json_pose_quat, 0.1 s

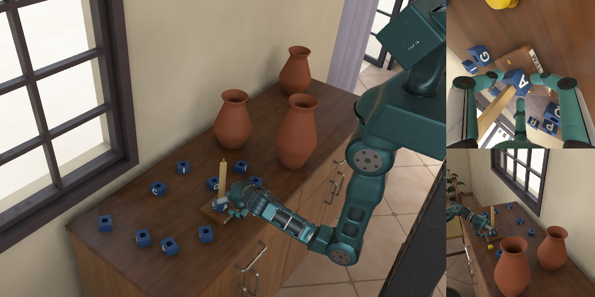R 486 -41 44, 59 -5 -81, -34 89 -31, 59, tips 0 -42 152, 24 14 149, -37 22 152. Base. Camera -46 841 1094, 42 -67 -61, -82 -56 5
{"arm": {"position": [0.486, -0.041, 0.044], "rotation": [0.296, -0.216, 0.926, -0.097], "gripper": 0.059, "thumb": [0.000, -0.042, 0.152], "index": [0.024, 0.014, 0.149], "middle": [-0.037, 0.022, 0.152]}, "base": [0.000, 0.000, 0.000]}

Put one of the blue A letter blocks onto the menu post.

{"arm": {"position": [0.484, -0.041, 0.042], "rotation": [0.293, -0.215, 0.926, -0.097], "gripper": 0.069, "thumb": [0.000, -0.041, 0.152], "index": [0.041, 0.024, 0.153], "middle": [-0.035, 0.021, 0.153]}}
